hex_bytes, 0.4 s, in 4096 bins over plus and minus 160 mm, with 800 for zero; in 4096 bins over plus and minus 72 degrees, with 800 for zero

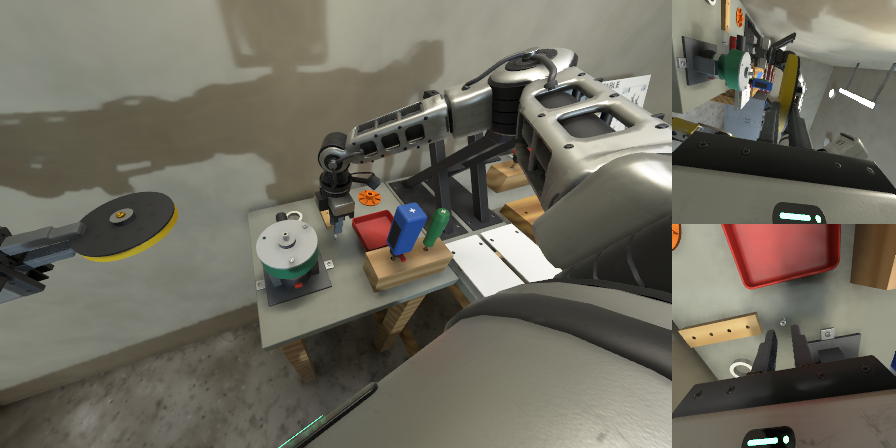R 0 437 391, 0 100 1, 34 1 -94, 21. L -353 241 193, 90 0 43, 0 -100 0, 13. Base. Head -30 48. Camera 501, 0 74 67, 100 0 0

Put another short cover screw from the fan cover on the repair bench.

61591142D7FA7FE86ACF2800800800800800800FFB800800800800800
